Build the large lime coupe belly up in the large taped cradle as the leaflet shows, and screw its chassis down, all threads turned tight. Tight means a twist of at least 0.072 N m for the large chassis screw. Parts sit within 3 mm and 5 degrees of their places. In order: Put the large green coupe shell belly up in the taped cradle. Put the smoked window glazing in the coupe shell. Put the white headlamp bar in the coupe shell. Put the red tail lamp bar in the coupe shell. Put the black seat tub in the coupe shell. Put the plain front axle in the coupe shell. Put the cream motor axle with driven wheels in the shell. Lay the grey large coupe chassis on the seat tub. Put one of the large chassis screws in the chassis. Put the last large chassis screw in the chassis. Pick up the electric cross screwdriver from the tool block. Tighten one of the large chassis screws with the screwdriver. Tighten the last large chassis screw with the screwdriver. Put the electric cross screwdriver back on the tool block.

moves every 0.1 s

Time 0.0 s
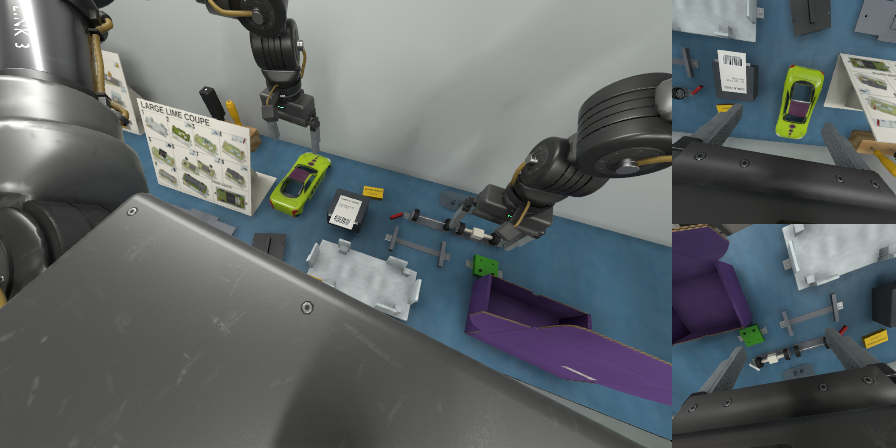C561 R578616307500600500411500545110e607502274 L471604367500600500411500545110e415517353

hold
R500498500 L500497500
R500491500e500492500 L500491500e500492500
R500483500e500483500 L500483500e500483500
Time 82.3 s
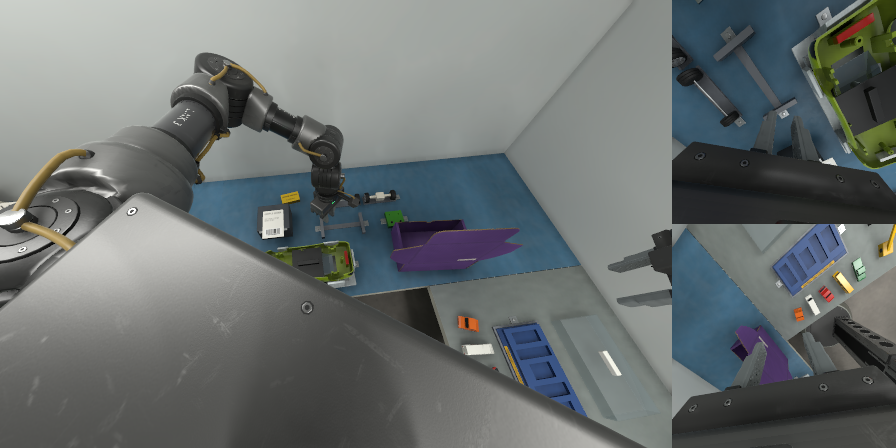C561 R624604275500600501469500405052e646518221 L492670353499600499443499418022e441566361

L523506551501467499500
L523507551501467500500
L523509550501469500500
L522511548500471500500
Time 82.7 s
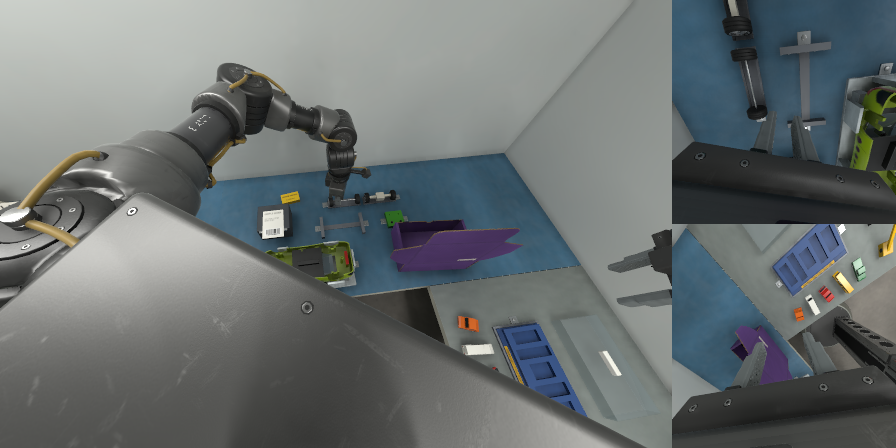C561 R624604275500600501469500405052e646518220 L501673373500600499484499401022e450570360

L520514545501475500500
L518519539501479500500
L512521525501486500500
L506520514501491500500
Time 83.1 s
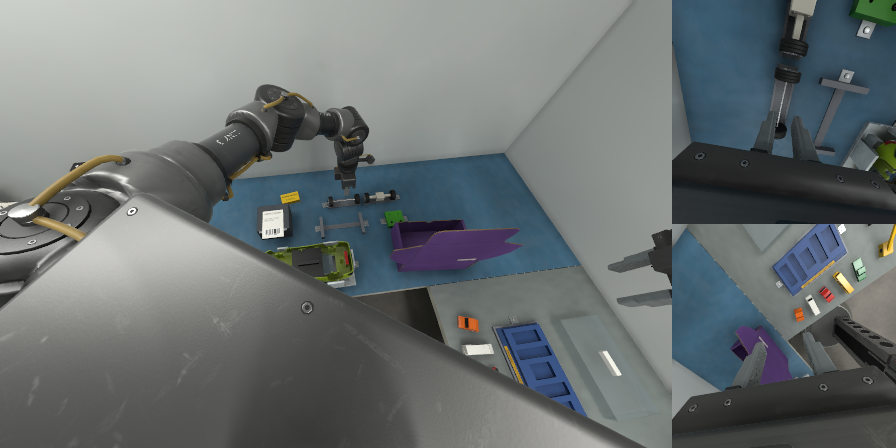C561 R624604275500600501469500405052e645518220 L507680387500600499511499401022e466577355

L502513505
L500506501
L500501500
hold
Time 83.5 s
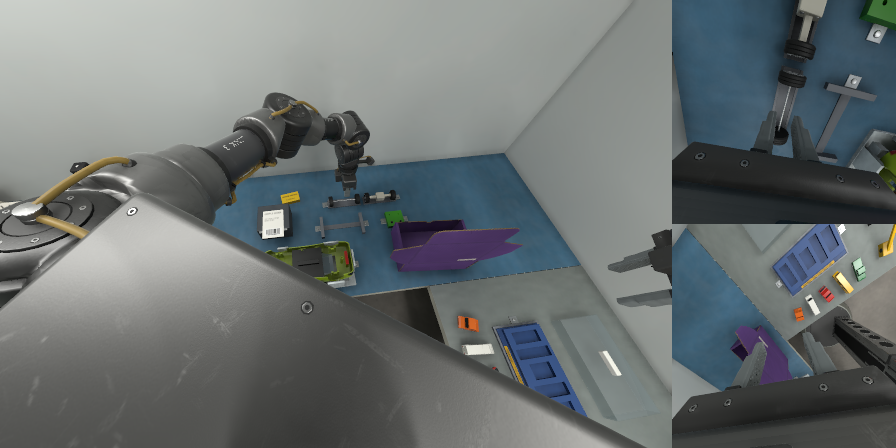C561 R624604275500600501469500405052e646518221 L508683388500600500513500401022e469580353

hold
L497509498
L494518497501501500500
L494523497
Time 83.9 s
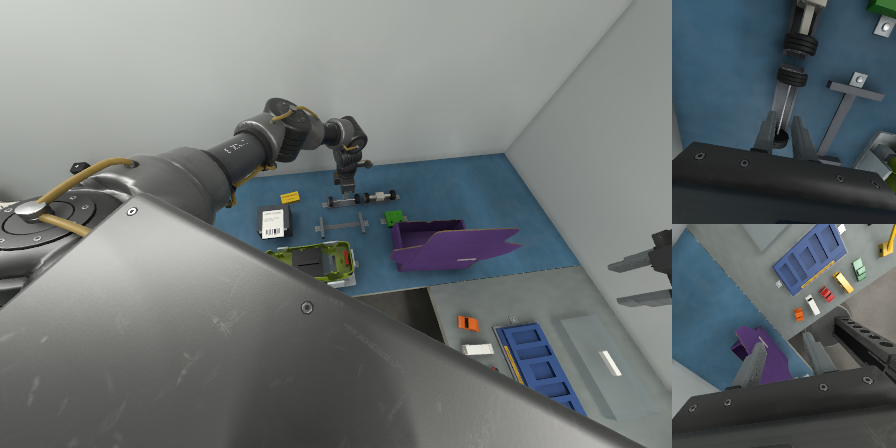C561 R624604275500600501469500405052e645518221 L506687387500600500512500401022e469582352

L497522499
L500520500
L501516500
L501511500
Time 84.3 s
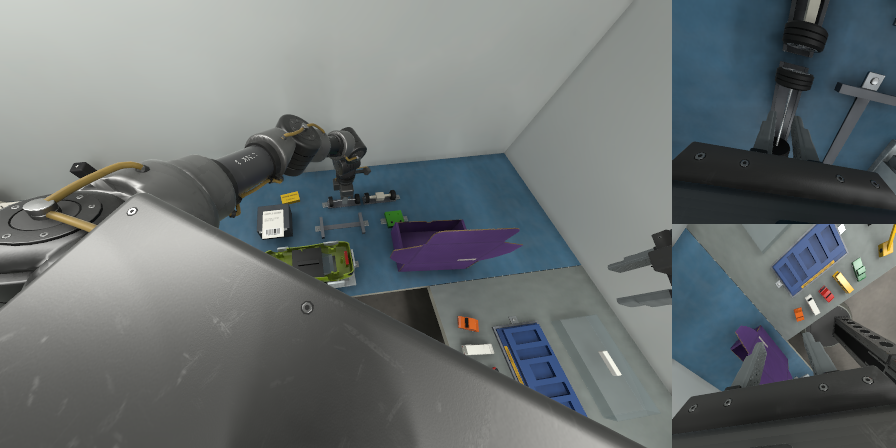C561 R624604275500600501469500405052e646518220 L506695387500600500512500401022e473589348

L500508500
hold
hold
hold
